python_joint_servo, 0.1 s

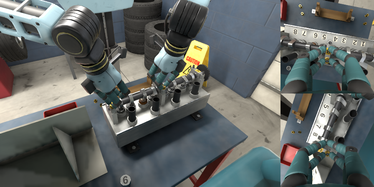R joints 87 39 -101 93 -78 69 -153, 472 -102 195, -11 26 -96, 92 40 0, 0, tips 19 -9 129, 19 7 128, -19 12 130, -19 -12 131. L joints 100 16 -122 78 -57 73 150, 461 64 193, -28 -4 -96, -18 98 1, 4, tips 19 10 131, 19 -10 131, -19 -12 132, -19 12 132. Torso joints 805. Base. Camera 800 -191 509, -66 35 -66, 47 89 0
right.servo_j([1.526, 0.677, -1.770, 1.631, -1.362, 1.204, -2.671])
right.gripper.move(0.000)
right.move_thumb(0.019, -0.009, 0.129)
right.move_index(0.019, 0.007, 0.128)
right.move_middle(-0.019, 0.012, 0.130)
right.move_ring(-0.019, -0.012, 0.131)
left.servo_j([1.754, 0.275, -2.122, 1.360, -0.998, 1.267, 2.616])
left.gripper.move(0.004)
left.move_thumb(0.019, 0.010, 0.131)
left.move_index(0.019, -0.010, 0.131)
left.move_middle(-0.019, -0.012, 0.132)
left.move_ring(-0.019, 0.012, 0.132)
torso.move(0.805)
base.move(0.000, 0.000, 0.000)

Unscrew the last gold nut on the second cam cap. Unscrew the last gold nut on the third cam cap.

right.servo_j([1.510, 0.649, -1.755, 1.583, -1.333, 1.260, -2.861])
right.move_thumb(0.019, -0.007, 0.128)
right.move_index(0.019, 0.004, 0.127)
right.move_middle(-0.019, 0.003, 0.127)
right.move_ring(-0.019, -0.001, 0.127)
left.servo_j([1.761, 0.304, -2.129, 1.384, -0.968, 1.219, 2.753])
left.move_thumb(0.019, 0.010, 0.132)
left.move_middle(-0.019, 0.004, 0.125)
left.move_ring(-0.019, -0.003, 0.125)
